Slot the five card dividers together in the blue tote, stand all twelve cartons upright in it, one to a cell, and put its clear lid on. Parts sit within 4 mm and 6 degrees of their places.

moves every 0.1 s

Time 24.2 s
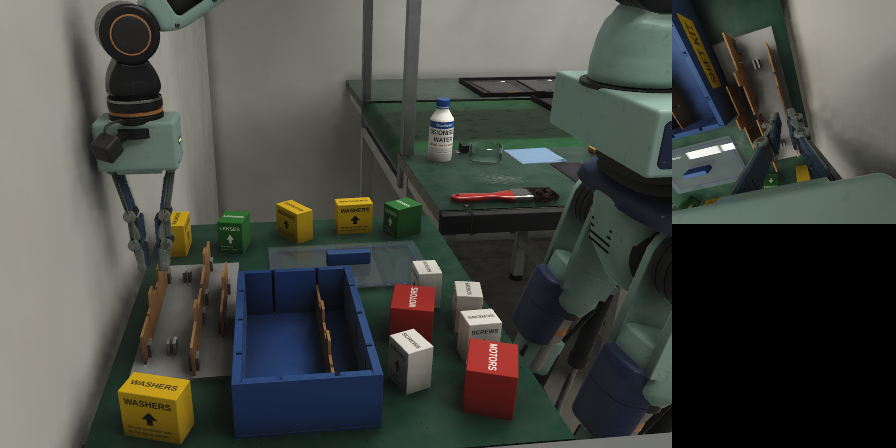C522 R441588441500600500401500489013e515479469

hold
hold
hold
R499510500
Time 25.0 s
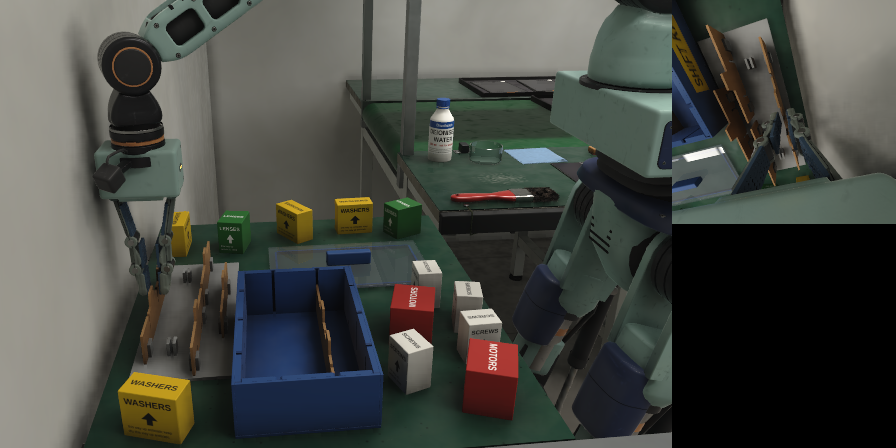C522 R441597441500600500401500489013e514486468

R500509500
R500505500
hold
hold
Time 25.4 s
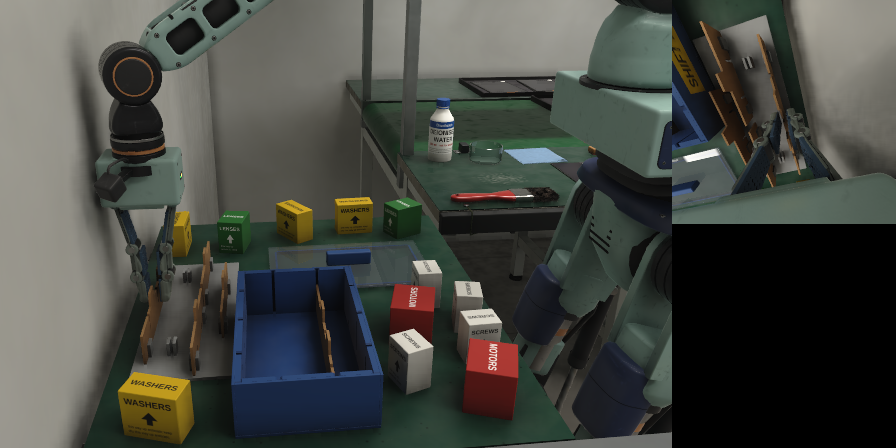C522 R441599441500600500401500489013e513488467

R500499500500500500487
hold
hold
hold
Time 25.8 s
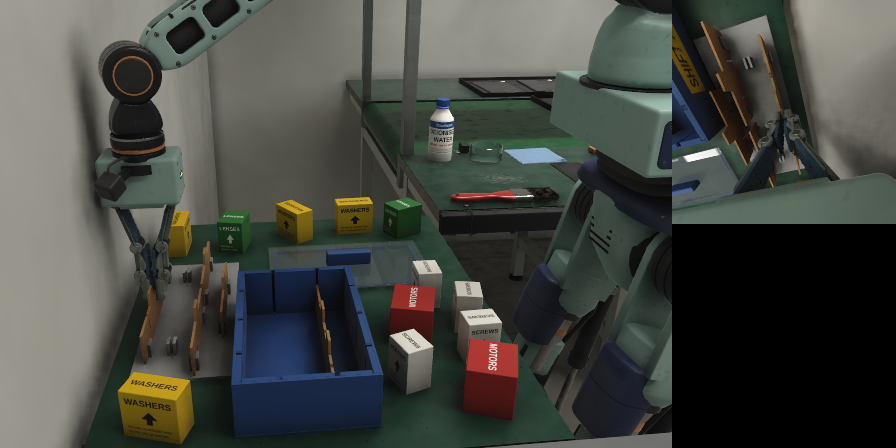C522 R441599441500600500401500489002e513488467

hold
hold
R500489500
R501477499
